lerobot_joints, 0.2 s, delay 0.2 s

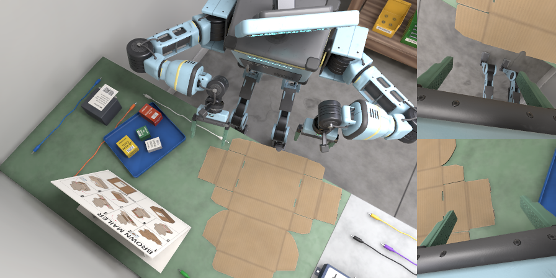R joints 130 40 -95 132 59 -86 90, 493 -130 128, 63 3 -77, 6 -100 1, 110. L joints 114 58 -67 132 100 -105 78, 374 242 129, 1 -1 -100, 5 -100 1, 110. Torso joints 384. Base. Camera 937 95 1232, -37 -18 -91, -35 93 -5
{"right_j1.pos": 130.2, "right_j2.pos": 40.1, "right_j3.pos": -95.1, "right_j4.pos": 131.8, "right_j5.pos": 58.6, "right_j6.pos": -85.9, "right_j7.pos": 90.5, "right_grip.pos": 100, "left_j1.pos": 113.9, "left_j2.pos": 58.0, "left_j3.pos": -67.1, "left_j4.pos": 132.4, "left_j5.pos": 100.3, "left_j6.pos": -105.0, "left_j7.pos": 78.0, "left_grip.pos": 100, "t1.pos": 383.9, "forward.pos": 0.0, "left.pos": 0.0, "turn_left.pos": 0.0}

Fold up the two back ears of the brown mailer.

{"right_j1.pos": 130.2, "right_j2.pos": 40.3, "right_j3.pos": -95.1, "right_j4.pos": 131.9, "right_j5.pos": 58.6, "right_j6.pos": -85.9, "right_j7.pos": 90.5, "right_grip.pos": 100, "left_j1.pos": 113.9, "left_j2.pos": 57.9, "left_j3.pos": -67.2, "left_j4.pos": 132.4, "left_j5.pos": 100.3, "left_j6.pos": -105.1, "left_j7.pos": 78.2, "left_grip.pos": 100, "t1.pos": 383.9, "forward.pos": 15.6, "left.pos": 49.3, "turn_left.pos": -1.5}
